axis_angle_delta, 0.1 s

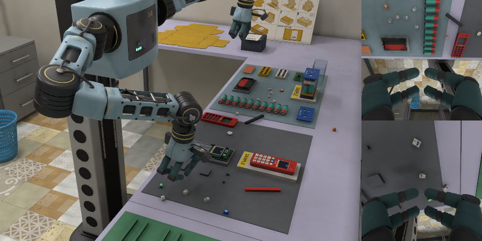R 370 -301 845, -11 4 -99, -26 -96 -1, 8, tips 19 -12 109, 19 12 109, -19 12 109, -19 -12 109. L 349 337 1050, -12 0 -99, 0 -100 0, 7, tips 19 12 109, 19 -12 109, -19 -12 109, -19 12 109. Base. Camera 713 -1099 1492, -34 81 -48, 92 39 0

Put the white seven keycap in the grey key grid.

right position: 0.1 -0.3 -0.9; rotation: -0.49 0.10 -0.87 1.1; gripper: 0.8; thumb: 0.0 0.0 -0.1; index: 0.0 0.0 0.0; middle: 0.0 -0.1 0.0; ring: 0.0 0.0 0.0
left position: 0.0 0.0 0.0; gripper: 0.7; thumb: 0.0 0.0 0.0; index: 0.0 0.0 0.0; middle: 0.0 0.0 0.0; ring: 0.0 0.0 0.0
base: 0.0 0.0 0.0
